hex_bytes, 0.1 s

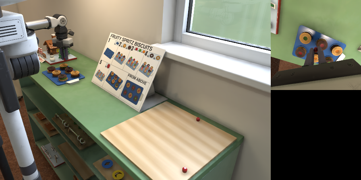R -431 462 1310, 0 100 0, 97 1 -23, 13. Camera 560, 0 46 89, 100 0 0

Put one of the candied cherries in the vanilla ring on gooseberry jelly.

8727808327FF8037D8E50
